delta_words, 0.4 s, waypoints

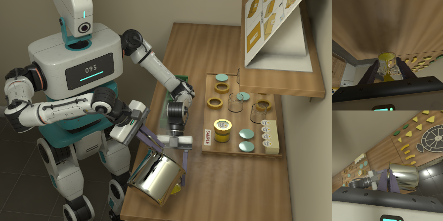R -34 979 1075, 58 80 14, -54 50 -68, 6. L 9 1209 1139, -6 71 -70, 100 0 -9, 66. Base. Camera 1290, -1 61 79, 100 1 0

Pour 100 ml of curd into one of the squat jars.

R up 4 away 2 tipaway 0 close 6 L up 2 tipaway 0 close 8 B500500500
